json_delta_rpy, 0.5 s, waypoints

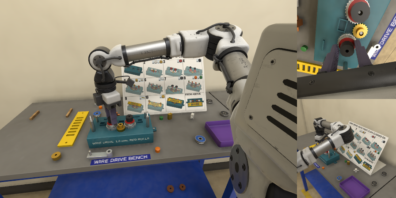R 604 277 90, 0 0 -100, -87 -49 0, 34. Base. Camera 143 184 412, 88 -9 -47, -11 -99 -1

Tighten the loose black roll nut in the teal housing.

{"arm": {"position": {"x": 0.2, "y": 0.9, "z": -0.5}, "rotation": {"roll": -0.5, "pitch": 0.1, "yaw": 59.8}}, "base": {"forward": 0.0, "left": -0.1, "turn_left": 0.0}}
